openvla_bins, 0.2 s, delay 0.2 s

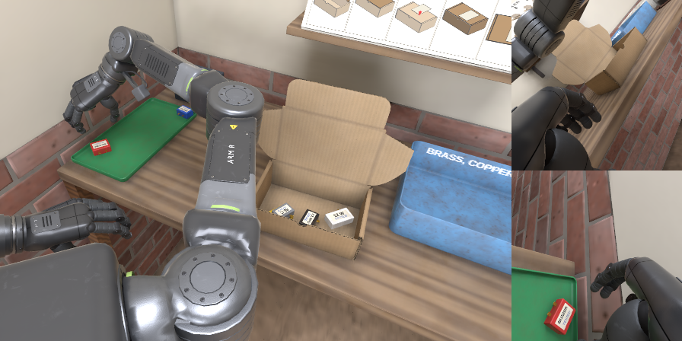R -381 -116 862, -22 49 84, -86 32 -40, 59, tips 15 10 124, 24 84 126, 6 84 125, -10 40 66, -21 39 59. L -269 132 656, 36 41 84, -83 55 9, 60, tips 15 -10 125, 21 -84 125, 4 -84 125, -13 -85 121, -28 -87 109. Base. Camera 614, 4 -74 -68

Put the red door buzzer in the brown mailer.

125 139 143 128 128 128 159 128 128 128 128 128 128 128 128 128 128 128 128 128 128 128 128 128 128 128 128 128 159 128 128 128 128 128 128 128 128 128 128 128 128 128 128 128 128 128 128
